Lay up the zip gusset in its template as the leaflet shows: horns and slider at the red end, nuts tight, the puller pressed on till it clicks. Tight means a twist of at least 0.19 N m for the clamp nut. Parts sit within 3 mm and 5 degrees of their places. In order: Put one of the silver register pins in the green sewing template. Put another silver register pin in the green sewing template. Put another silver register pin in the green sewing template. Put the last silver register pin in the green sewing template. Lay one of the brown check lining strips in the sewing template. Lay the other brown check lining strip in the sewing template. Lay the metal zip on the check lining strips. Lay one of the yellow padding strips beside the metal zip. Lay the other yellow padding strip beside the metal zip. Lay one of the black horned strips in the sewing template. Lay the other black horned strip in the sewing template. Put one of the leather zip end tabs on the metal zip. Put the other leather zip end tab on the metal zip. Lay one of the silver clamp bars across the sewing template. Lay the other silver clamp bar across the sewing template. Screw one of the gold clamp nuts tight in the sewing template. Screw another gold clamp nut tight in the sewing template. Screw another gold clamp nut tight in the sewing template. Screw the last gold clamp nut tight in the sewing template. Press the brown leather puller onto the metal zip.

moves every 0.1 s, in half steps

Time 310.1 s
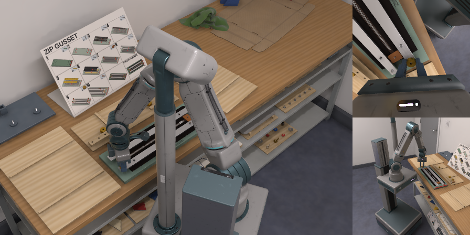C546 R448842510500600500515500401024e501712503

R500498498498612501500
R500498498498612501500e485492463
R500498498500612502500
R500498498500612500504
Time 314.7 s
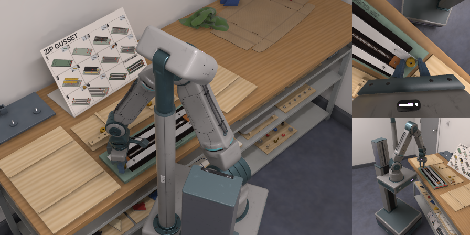C546 R448842510500600500500500400034e499711500

R502500500500388500500
R500500500500388498500
R500502500500388498500
R500500500502388499500
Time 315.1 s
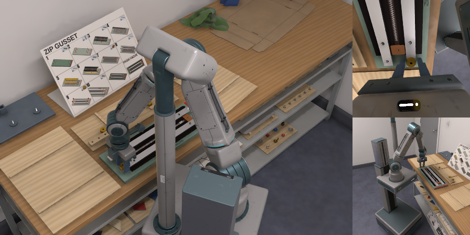C546 R448842510500600500576500435034e503713508

R502500500502388499500
R500500500500390498500
R500502500499390498500
R500500500500388500500
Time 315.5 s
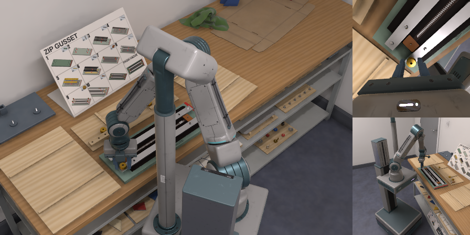C546 R448842510500600500599500514034e506716516

R500500500500388500500
R502500500500388498500
R500500500500396498500
R500500500500436500500
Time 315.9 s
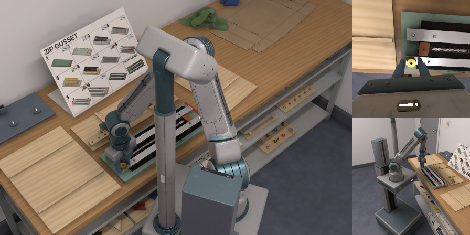C546 R448841510500600500560500580034e510721526

R500500500500478500500
hold
hold
R500500500500548502483
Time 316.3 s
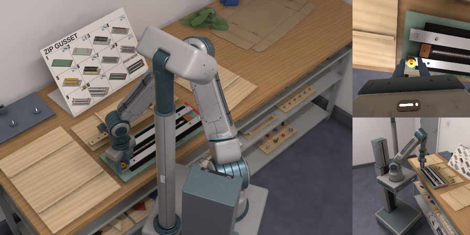C546 R448842510500600500561500579032e511722527

R500500500500596502500
R500500498500612502500
R500500498500612502500
R500500498500612502491
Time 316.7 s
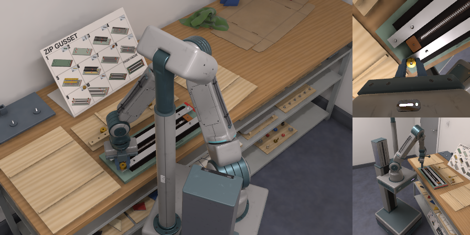C546 R448842510500600500600500508025e507717518

R500498498500612502500
R500498498498612501500
R500498498498612501500
R500498498500612502500
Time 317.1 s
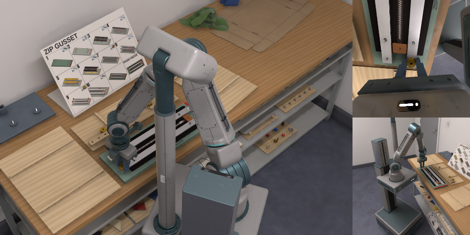C546 R448842510500600500571500430024e503714510

R500498498500612502500
R500498498500612502500
R500498498500612502500
R500498498500612502500
